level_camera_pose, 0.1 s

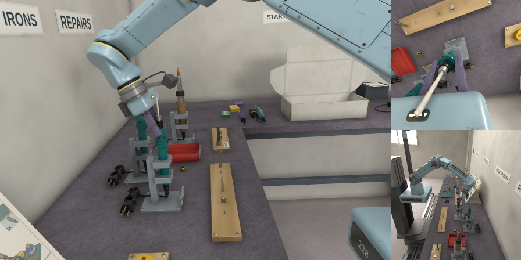R -101 206 641, 42 91 -5, -11 0 -99, 30. Base. Camera 404, -2 31 95, 100 7 0
R475552410542591495489500401030 B500500500

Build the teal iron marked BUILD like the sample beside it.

R474552410541591489475500403027
